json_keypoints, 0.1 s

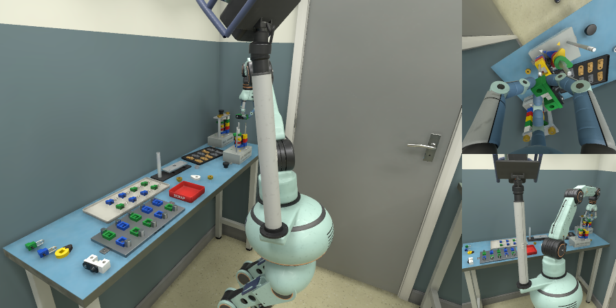R 305 -498 250, 0 0 -100, 87 49 0, 23, tips 0 -15 145, 19 10 146, -20 9 147. Base. Camera -291 897 597, 41 -84 -36, -89 -45 3
{"arm": {"points": [304.6, -497.6, 370.3, 285.8, -508.3, 250.3, 323.6, -487.1, 250.3], "thumb": [0.0, -15.1, 145.3], "index": [19.4, 10.4, 145.9], "middle": [-19.9, 9.0, 146.7]}, "base": [0.0, 0.0, 0.000]}

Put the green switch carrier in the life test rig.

{"arm": {"points": [304.6, -497.5, 368.3, 293.0, -503.1, 248.2, 317.6, -489.5, 248.5], "thumb": [0.0, -7.7, 142.0], "index": [5.1, 6.2, 139.8], "middle": [-2.8, 0.8, 137.7]}, "base": [0.0, -0.2, 0.000]}
